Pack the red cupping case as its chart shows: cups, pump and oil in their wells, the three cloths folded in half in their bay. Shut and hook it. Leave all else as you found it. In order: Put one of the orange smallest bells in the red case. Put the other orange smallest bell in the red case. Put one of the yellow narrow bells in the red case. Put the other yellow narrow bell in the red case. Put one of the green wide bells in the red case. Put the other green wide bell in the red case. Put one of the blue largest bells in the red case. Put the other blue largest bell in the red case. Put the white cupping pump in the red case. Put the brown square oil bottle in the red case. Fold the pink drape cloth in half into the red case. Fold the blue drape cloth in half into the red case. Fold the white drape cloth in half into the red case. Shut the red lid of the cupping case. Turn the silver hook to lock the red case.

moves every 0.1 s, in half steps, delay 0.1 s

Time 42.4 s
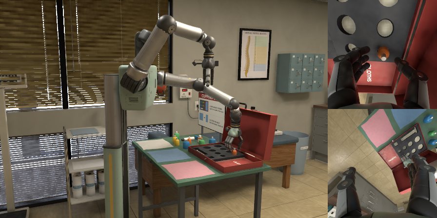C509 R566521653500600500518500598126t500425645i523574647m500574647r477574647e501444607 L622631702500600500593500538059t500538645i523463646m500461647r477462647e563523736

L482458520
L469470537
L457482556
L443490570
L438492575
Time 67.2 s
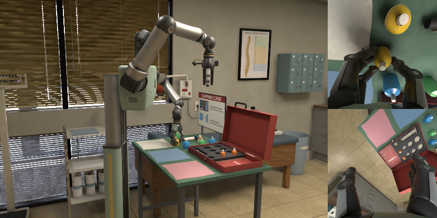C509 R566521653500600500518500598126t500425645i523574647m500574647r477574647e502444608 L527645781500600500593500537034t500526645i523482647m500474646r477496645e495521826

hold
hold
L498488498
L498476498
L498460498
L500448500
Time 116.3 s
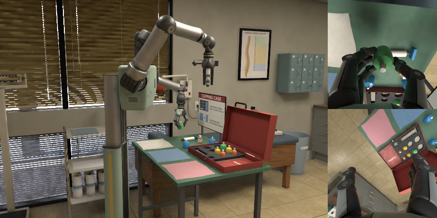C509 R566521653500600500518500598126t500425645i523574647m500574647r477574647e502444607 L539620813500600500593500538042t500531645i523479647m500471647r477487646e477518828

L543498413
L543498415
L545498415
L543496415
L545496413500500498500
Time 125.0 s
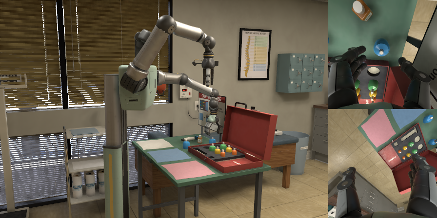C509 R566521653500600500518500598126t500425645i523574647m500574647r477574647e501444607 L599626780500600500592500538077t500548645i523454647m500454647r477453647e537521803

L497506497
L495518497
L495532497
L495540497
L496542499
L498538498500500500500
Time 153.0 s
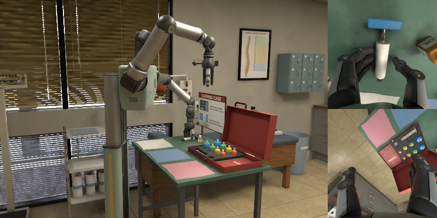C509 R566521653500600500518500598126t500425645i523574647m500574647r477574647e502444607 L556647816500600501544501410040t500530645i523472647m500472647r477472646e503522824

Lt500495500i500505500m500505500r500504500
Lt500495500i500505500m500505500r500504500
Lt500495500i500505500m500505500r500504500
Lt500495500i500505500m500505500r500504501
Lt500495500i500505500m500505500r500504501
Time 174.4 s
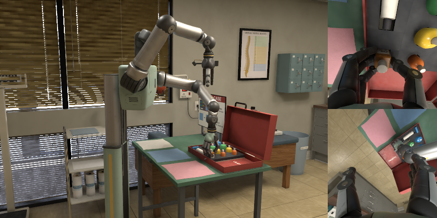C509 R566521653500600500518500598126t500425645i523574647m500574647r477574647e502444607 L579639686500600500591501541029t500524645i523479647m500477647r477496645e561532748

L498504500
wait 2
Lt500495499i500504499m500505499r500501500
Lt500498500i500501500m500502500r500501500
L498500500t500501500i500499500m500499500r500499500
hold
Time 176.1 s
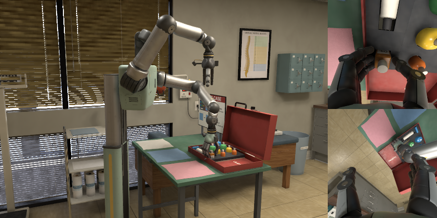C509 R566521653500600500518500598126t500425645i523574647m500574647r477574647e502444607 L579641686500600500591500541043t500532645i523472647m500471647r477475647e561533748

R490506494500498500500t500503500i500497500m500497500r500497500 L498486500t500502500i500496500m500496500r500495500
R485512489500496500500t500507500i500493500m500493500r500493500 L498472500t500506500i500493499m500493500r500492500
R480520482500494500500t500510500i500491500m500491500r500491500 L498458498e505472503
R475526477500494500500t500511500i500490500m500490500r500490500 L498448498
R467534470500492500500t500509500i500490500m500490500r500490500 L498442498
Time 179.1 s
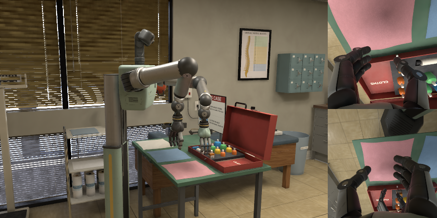C509 R519615640500600500464500593054t500463645i523535646m500535646r477535646e529502581 L562626662500600501483499599053t500536645i523465646m500465646r477465646e562524728

R486552511e508576498 L480506484498474500500
R488542509 L485506487498480500500
R491530506500498498500 L490504492500486500500
R493520506 L491502496500490500500
R495510505
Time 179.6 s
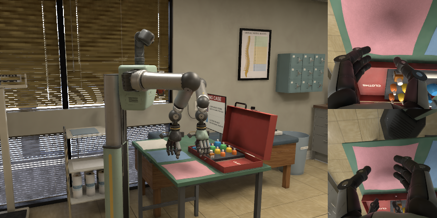C509 R516627642500600500462500592054t500463645i523535646m500535646r477535646e531516582 L558628658500600500463500593053t500536645i523465646m500465646r477465646e561528724

hold
L498498500
hold
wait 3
R497498503 L499500504
hold
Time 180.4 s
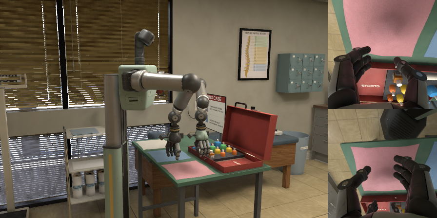C509 R516628642500600500462500592054t500463645i523535646m500535646r477535646e531516582 L558628658500600500462500593053t500536645i523465646m500465646r477465646e561528724

R498498502 L497498503
hold
hold
R498508502 L498508502
R499520504 L498518502
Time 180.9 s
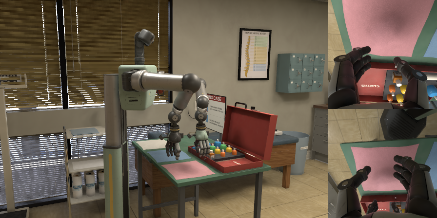C509 R516628642500600500462500592054t500463645i523535646m500535646r477535646e531516582 L558628658500600500462500593053t500536645i523465646m500465646r477465646e561528725

R497530507 L499530504
R498538509 L499538504
R500542508e495548497 L499540504
R499542506e487558486 L497540505
R497538503e490544490 L499536504
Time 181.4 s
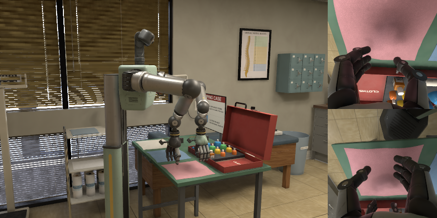C509 R516637644500600500462500592054t500463645i523535646m500535646r477535646e531525584 L558637659500600500462500593053t500536645i523465646m500465646r477465646e560533724

R498532502502500500500 L498532502
R498528502 L498526502
R498526502 L497524503
R498518502 L498516500
R498512502 L498510500
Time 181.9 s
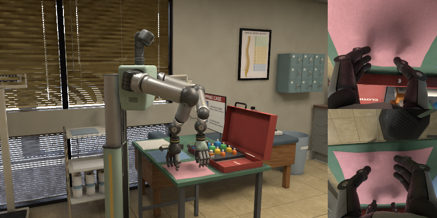C509 R516647644500600500462500592054t500463645i523535646m500535646r477535646e529534583 L558646659500600500462500593053t500536645i523465646m500465646r477465646e558539723

R498508502 L498508502
R498506502 L498508502
R498504502 L498506500
R498504500e493512495 L498504500
Re492510493
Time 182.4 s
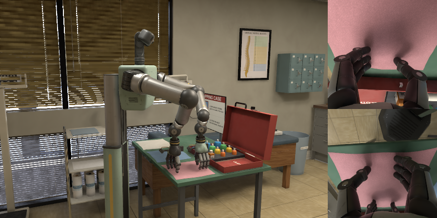C509 R516649644500600500462500592054t500463645i523535646m500535646r477535646e528536582 L558649659500600500462500593053t500536645i523465646m500465646r477465646e558540722

hold
hold
R498500502
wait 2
R498500502 L498500502
R498502502 L498502502
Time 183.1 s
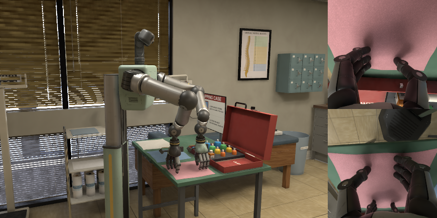C509 R516649644500600500462500592054t500463645i523535646m500535646r477535646e528537582 L558649659500600500462500593053t500536645i523465646m500465646r477465646e558540722

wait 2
Rt500502500i500499500m500498500r500498500 Lt500498500i500501500m500501500r500502500
Rt500505500i500495500m500495500r500495500 Lt500495500i500504500m500505500r500505500
hold
Rt500505500m500495500r500495500 Lt500495500i500504500r500505500
Rt500505500i500495500m500495500r500495500 Lt500495500i500504500m500505500r500505500
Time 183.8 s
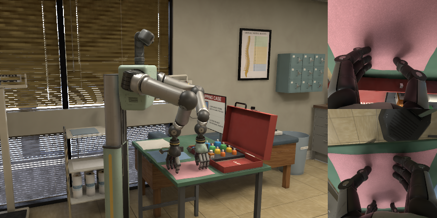C509 R516650644500600500462500593048t500465645i523532646m500531647r477531647e528537582 L558649659500600500462500593049t500534645i523467646m500468646r477468647e558540722

R498500500t500505500m500495500r500495500 Lt500495500i500504500m500505500r500505500
Rt500506500i500495500m500495500r500495500 Lt500494500i500504500m500505500r500505500
Rt500506500i500495500m500495500r500495500 Li500504500m500505500r500505500
Rm500495500r500495500 Lt500499499i500504500m500505500r500505500
Rt500506499i500495500m500495500r500495500 Li500504500m500505500r500505500
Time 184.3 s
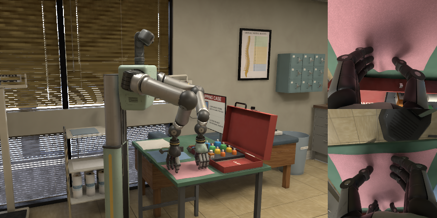C509 R516649644500600500462500593037t500470645i523527646m500524646r477524646e528537582 L558649659500600501462500593041t500532645i523472646m500473647r477474647e558540722

Rt500506499i500495500m500495500r500495500 Li500504500m500505500r500505500
Rt500506499i500495500m500495500r500495500 Li500504500m500505500r500505500
Rt500505500i500495500m500495500r500495500 Li500504500m500505500r500505500
Rt500505500i500495500m500495500r500495500 Li500504501m500506500r500506500
Rt500505500i500494500m500495500r500495500 Li500504501r500506500
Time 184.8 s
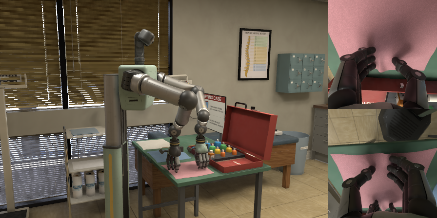C509 R516649644500600501462499593024t500476645i523524647m500517647r477517647e528537582 L558649659501600500462500593038t500532644i523477646m500476647r477479647e558540722

Rt500505500m500495500r500495500 Li500505500m500501499r500506499
Rt500505500i500497499m500495500r500495500 Li500506499m500501499r500506499
Rt500505500i500498499m500495500r500495500 Li500503500r500506500
Rt500505500m500495500r500495500 Li500502499
Rt500505500m500495500r500495500 Lr500504500
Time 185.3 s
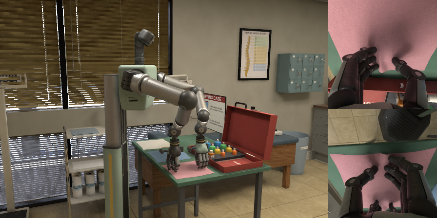C509 R516649644500600501462499593011t500482645i523522647m500510647r477510647e528537582 L558649659500600499462501593036t500532644i523478647m500478646r477488647e558540723

Rt500505500i500499500m500494500r500495500 Lr500505500
Rt500506500m500498499r500495500 Li500501500r500505500
Rt500506500r500495500 Lr500506500
Rt500506498i500498500m500494498r500498499 Lt500496500i500502500m500502500r500504499
Rt500515493i500492498m500488496r500494497 Lt500486497i500507498m500508498r500508496
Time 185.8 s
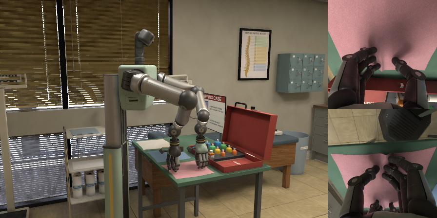C509 R516649644500600500462500592008t500485646i523522647m500511648r477503647e528537582 L558649659501600500462501593036t500532644i523479647m500478646r477490648e558540722

Rt500523487i500487496m500482493r500490494 Lt500476493i500512496m500513497r500513494
Rt500524487i500487496m500481492r500489495 Lt500501501i500502500m500501500r500501500
Rr500492496 L498500502t500504502i500502501m500500501r500496502
Rt500513493m500483493 Lt500505504i500500502m500501502
Ri500498499 Lt500499502i500501502
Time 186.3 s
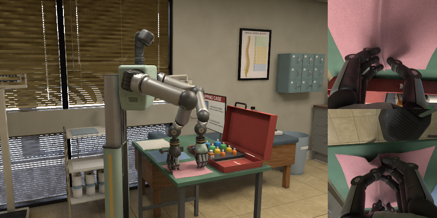C509 R516649644500600500462500592000t500498640i523508643m500508647r477493642e528537582 L558649659500600500462500593020t500522644i523486645m500485645r477496645e558541722

Rt500513493r500497499 Li500503501m500503501
Ri500499500m500482492 Lt500496500i500504500m500505500
Ri500499500r500497499 Lt500495500i500505500m500505500
Rt500514492m500481492 Lt500494500i500505500m500506500
Ri500499500r500497499 Lt500499500i500505500m500506500
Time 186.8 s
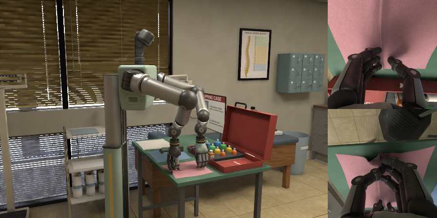C509 R516649644500600500462500592000t500499640i523506642m500508648r477492642e528537582 L558649659500600500462500593014t500521645i523491646m500489647r477493646e558540722

Li500505500m500506499
Ri500499500m500480491r500496498 Li500505500m500506499
Ri500499500 Li500505500m500506500
Li500505500m500505500
Lt500491497i500504498m500502499r500503499
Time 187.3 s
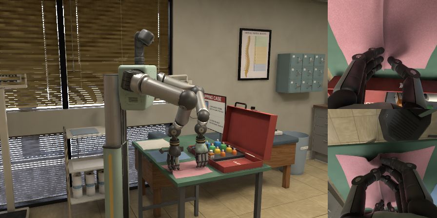C509 R516649644500600500462500592000t500499640i523505642m500508648r477492642e528537582 L558649659500600501462500593008t500522645i523496647m500496647r477493646e558540722

Lt500481493i500508496m500506496r500508497
Lt500474488i500513493m500510494r500513494
Lm500511494r500511495
Lt500479489
Rt500515492 Lt500481490m500514494
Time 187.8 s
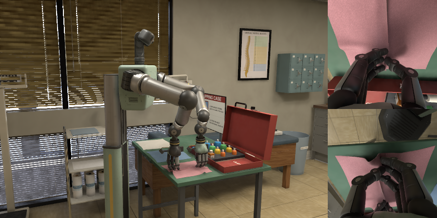C509 R516649644500600500462500592000t500499640i523505642m500508648r477492642e528537582 L558649659500600500462500593000t500512643i523506643m500496646r477505641e558540722

hold
Li500505498r500501500
Ri500499500m500479491r500496498
Rt500515491
Lt500482491m500516493r500501500
R498498502 L500496502
R498490502 L500488502i500505497
R498484500i500499500m500478490 L498484502i500505497m500518492r500502499
R498482500m500477490 L497482503i500503499
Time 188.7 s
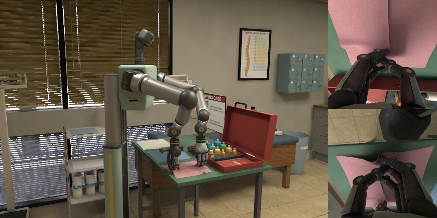C509 R516648644500600501462500592000t500502640i523504642m500509649r477489641e528536582 L558647659500600500462500593000t500504639i523510641m500496647r477507641e558539723

R496482501 L498482502r500502500e504484501
R497482503 L498482502m500518492
R498482502 L498482500m500519491
R498482502t500513492 L498482500t500489494
R498484502 L498482502r500501500
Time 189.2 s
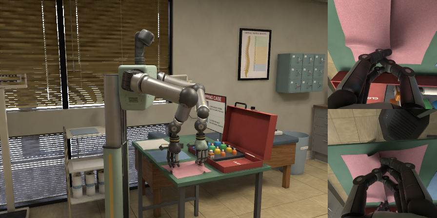C509 R516643644500600501462500592000t500502640i523503642m500509650r477488640e529533581 L558643659500600500462500593000t500503639i523511641m500494648r477509641e559536723

R498484502t500511494i500501500m500482491r500505501 L498484502
Rt500504497i500504502m500486493r500508503
R498496500t500498500i500507503m500490495r500510504 L500496502
Rt500492503i500509504m500494497r500511505
Rt500492502i500507502
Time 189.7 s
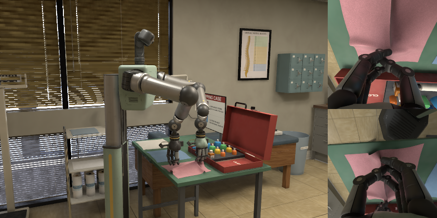C509 R516641644500600501462500593000t500500640i523508644m500510649r477496643e529531581 L558640659500600500462500593000t500503639i523512641m500494648r477510641e559535724

Rt500494502m500495498
Rt500493502i500504500m500499498r500505501
Rt500483503i500510501m500511500r500515502
Rt500476503i500518501m500523501r500522501
Rt500472501i500518500m500525499r500524500
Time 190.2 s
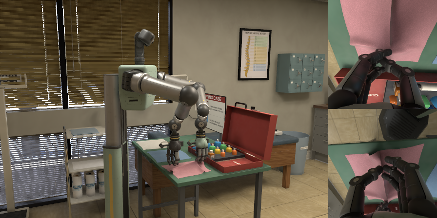C509 R516641644500600501462500592008t500487644i523518646m500513648r477509647e529531581 L558640659500600500462500593000t500503639i523512641m500494648r477510641e559535724

Ri500513500m500518499
Rt500488500r500513500
Rm500504499r500508500
hold
hold
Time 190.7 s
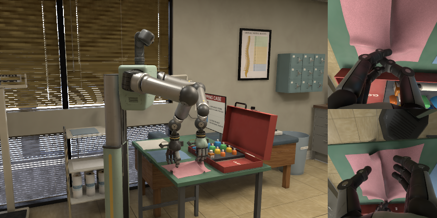C509 R516641644500600501462500592053t500464645i523534647m500535647r477532647e529531581 L558640659500600500462500593000t500503639i523512641m500494648r477510641e559535724

Rt500501500m500499499
Rm500499500
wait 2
R499506504
R499512506
R501516506
R501518506
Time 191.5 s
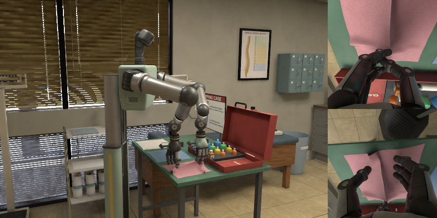C509 R516643644500600500462500592052t500464645i523534647m500534647r477534647e529533582 L558640659500600500462500593000t500503639i523512641m500494648r477510641e559535724

R499516504
R498514502
R498512502
R498510502
R498510502
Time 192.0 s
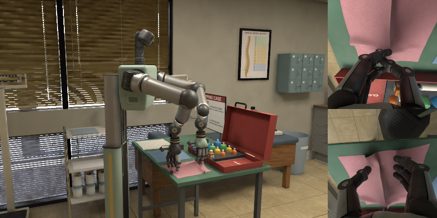C509 R516647645500600500462500592052t500464645i523534647m500534647r477534647e528536583 L558640659500600500462500593000t500503639i523512641m500494648r477510641e559535724

R500510502
hold
R498502500
hold
hold
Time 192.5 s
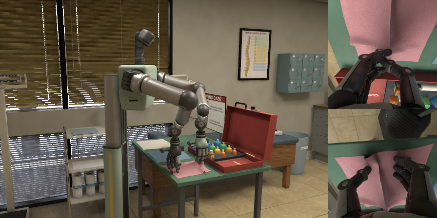C509 R516649645500600500462500592052t500464645i523534647m500534647r477534647e528538583 L558640659500600500462500593000t500503639i523512641m500494648r477510641e559535724

hold
Rt500501500i500498500m500498500r500498500
Rt500505500i500495500m500495500r500495500
Rm500495500
Rt500505500i500495500m500494500r500495500
Rt500505500i500495500m500494500r500495500
Rt500505500i500495500m500494500r500495500
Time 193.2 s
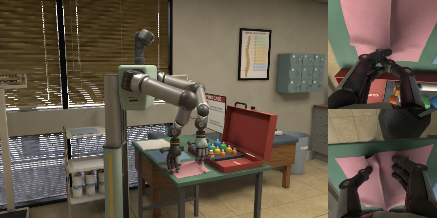C509 R516649645500600500462500592042t500469645i523529647m500528647r477529647e528538583 L558640659500600500462500593000t500503639i523512641m500494648r477510641e559535724

R498498502t500505500i500495500m500494500r500495500
Rt500505500i500495500m500494500r500495500
R498498502498500500500t500505500i500495500m500494500r500495500
Rt500505500i500495500m500494500r500495500
Rt500505500i500495500m500494500r500495500
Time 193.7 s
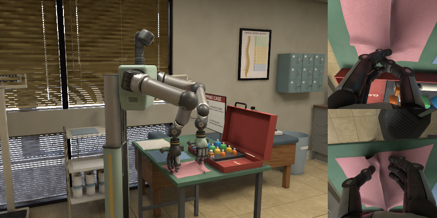C509 R516649645500600500462500593028t500475645i523522647m500520647r477522647e528538583 L558640659500600500462500593000t500503639i523512641m500494648r477510641e559535724

Rt500505500i500495500m500494500r500495500
Rt500504500i500495500m500494500r500495500
Rt500504500i500495500m500494500r500495500
Rt500504500i500495500m500494500r500495500
Rt500504500i500495500m500494500r500495500
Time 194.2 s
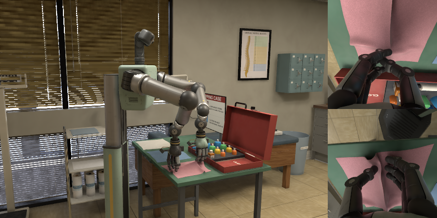C509 R516649645500600500462500593013t500481645i523515647m500512647r477515647e529538583 L558640659500600500462500593000t500503639i523512641m500494648r477510641e559535724

Rt500504500i500495500m500494500r500495500
Rt500504500i500495500m500494499r500494500
Rt500505500i500495500m500494499r500494500
Ri500494500m500495500r500494500
Rt500505500i500494500r500494500
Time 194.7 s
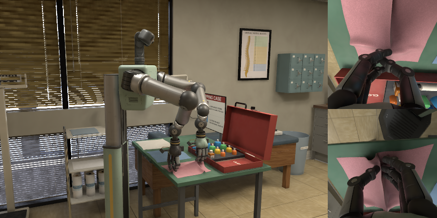C509 R516649645500600500462500593000t500486645i523507647m500504647r477507647e529538583 L558640659500600500462500593000t500503639i523512641m500494648r477510641e559535724

Rt500506499i500494499m500496499r500494499
Rt500505499
Rt500507498m500494498
Rt500511495i500497498m500492496r500496498
Rt500514494i500495498m500490496r500495498
Rr500495498
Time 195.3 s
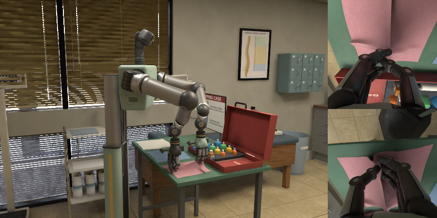C509 R516649645500600500462500592000t500487646i523500645m500505648r477500646e529538583 L558640659500600500462500593000t500503639i523512641m500494648r477510641e559535724

hold
hold
Rm500489495
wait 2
Lt500493496i500497501m500515493r500497501
Lt500509502i500480505m500496498r500480505
Lt500525505i500460506m500476500r500467506
Lt500532506i500458504m500472499r500465504
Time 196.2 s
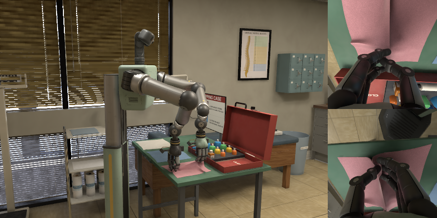C509 R516649645500600500462500592000t500488646i523497645m500505648r477498645e529538583 L558640659500600500462500593000t500505640i523502644m500492648r477500644e559535724

Lt500529504m500478499
Li500484500m500486499r500481500
Lm500493499
hold
hold
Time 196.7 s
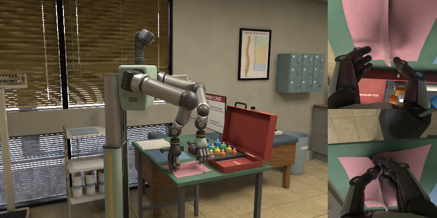C509 R516649645500600500462500592000t500488646i523497645m500505648r477497645e529538583 L558640659500600500462500593053t500536645i523465647m500466647r477467647e559535724

hold
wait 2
L494504510
L491510516
L490514519
L489516517
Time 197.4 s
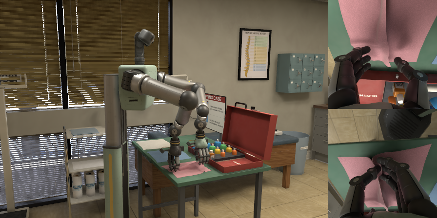C509 R516649645500600500462500592000t500488646i523497645m500505648r477497645e529538583 L557642661500600500462500593056t500538645i523464647m500464646r477464647e560536726

L493514514
L496512509
L497512503
L498514500
L498512500
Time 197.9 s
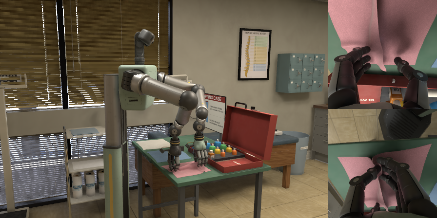C509 R516649645500600500462500593000t500488646i523497645m500505648r477497645e529538583 L556646663500600500462500593056t500538645i523464647m500464646r477464647e559538727

L498510502
L498506502
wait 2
Lt500498500i500502500m500502500r500502500
Lt500495500i500505500m500505500r500505500
Li500505500
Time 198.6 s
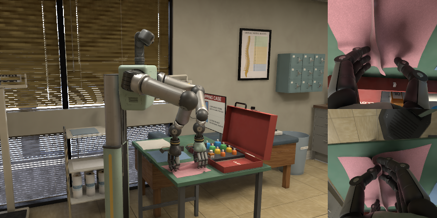C509 R516649645500600500462500592000t500488646i523497645m500505648r477497645e529538583 L556648663500600500462500593055t500537645i523465647m500465646r477465647e559540726

Lt500495500i500505500m500505500r500505500
Lt500495500i500506500m500505500r500505500
Lt500495500i500506500m500505500r500505500
Lt500495500i500506500m500505500r500505500
Lt500495500i500506500m500505500r500505500
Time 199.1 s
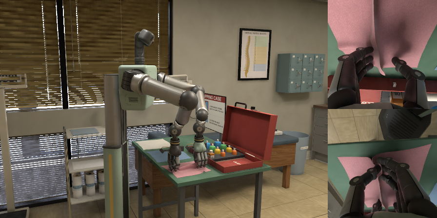C509 R516649645500600500462500592000t500488646i523497645m500505648r477497645e529538583 L556648663500600500462500593041t500530645i523473647m500472647r477472647e559540727

Lt500495500i500506500m500505500r500505500
Lt500495500i500506500m500505500r500505500
Lt500495500i500506500m500505500r500505500
Lt500495500i500506500m500505500r500505500
Lt500495500i500506500m500505500r500505500
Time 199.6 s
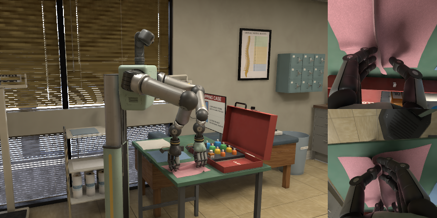C509 R516649645500600500462500592000t500488646i523497645m500505648r477497645e529538583 L556648663500600500462500593028t500524645i523480647m500479647r477479647e559540727

Lt500495500i500506499m500505500r500505500
Lt500495500i500506499m500505500r500505500
Lt500495500i500506500m500505500r500505500
Lt500495500i500505500m500505500r500505500
Lt500495500i500505500m500505500r500505500
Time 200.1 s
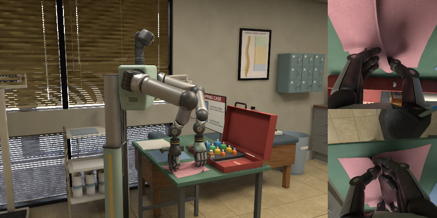C509 R516649645500600500462500592000t500488646i523497645m500505648r477497645e529538583 L556648663500600500462500593014t500518645i523488647m500486647r477486647e559540727

Lt500495500i500506500m500505500r500505500
Lt500495500i500506500m500505500r500505500
Lt500495500i500506500m500505500r500505500
Lt500495500i500506499m500505500r500506500
Lt500495500m500506500r500506500
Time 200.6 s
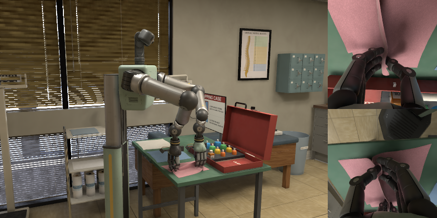C509 R516649645500600500462500592000t500488646i523497645m500505648r477497645e529537583 L556648663500600500462500593001t500511645i523496647m500493647r477493647e559540727

Lt500494499m500507499r500506499
Lt500497499i500501500m500505499r500502500
Lt500493497i500503499m500506497r500503499
Lt500489495i500505498m500508496r500504498
Lt500486493i500507497m500510495r500506497
Lm500510496
